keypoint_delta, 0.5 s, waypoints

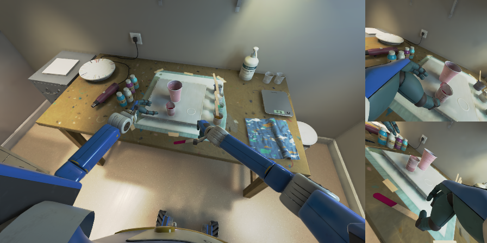R 85 731 463, -18 98 12, -8 -13 99, 18, tips 17 24 106, 17 70 108, 6 43 74. L -158 636 562, 75 53 39, 51 -9 -85, 68, tips 15 -5 125, 21 -88 126, 4 -88 125. Camera 789, 0 80 60, 100 0 0

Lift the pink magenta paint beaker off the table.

R469526514547502474540510483t500500501i500500500m500500500 L542528533492516509483500514t500500500i500500499m500500500
